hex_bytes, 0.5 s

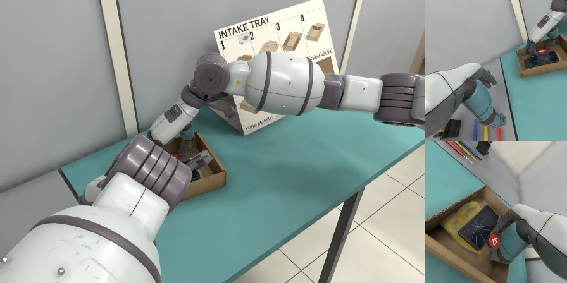R -112 684 744, -7 98 16, -87 2 -49, 44, tips 21 26 153, 30 91 154, 5 90 154. L -154 556 412, 0 100 -1, 76 -1 -65, 92, tips 20 -7 153, 30 -119 155, 5 -119 154. Base. Camera 710, 0 65 76, 100 1 0

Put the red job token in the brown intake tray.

79B76740B80E82081DA4C8008008008007E28008008008008008008008008008003B9800800800800800800800800800800800800
